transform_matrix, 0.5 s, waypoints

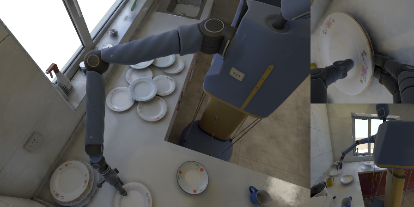R 838 -310 34, 15 58 -80, -20 -77 -60, 33, tips 0 -29 176, 15 27 178, -15 26 178. Base. Camera 832 -54 1253, -42 -30 -86, -55 84 -2
matrix: 0.967 -0.203 0.152 0.838 -0.254 -0.771 0.585 -0.310 -0.002 -0.604 -0.797 0.034; gripper: 0.033; thumb: 0.000 -0.029 0.176; index: 0.015 0.027 0.178; middle: -0.015 0.026 0.178
base: 0.000 0.000 0.000

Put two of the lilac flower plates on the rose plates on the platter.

matrix: 0.967 -0.204 0.151 0.855 -0.254 -0.770 0.585 -0.238 -0.003 -0.604 -0.797 0.033; gripper: 0.034; thumb: 0.000 -0.029 0.177; index: 0.015 0.028 0.178; middle: -0.015 0.028 0.178
base: 0.000 0.000 -0.002
